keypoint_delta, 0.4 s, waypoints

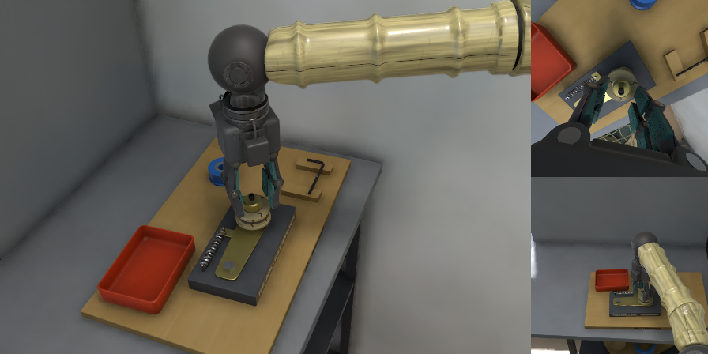R -45 549 621, 0 100 0, 95 0 32, 44. Camera 660, -3 64 77, 100 5 0

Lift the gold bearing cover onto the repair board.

R497511509
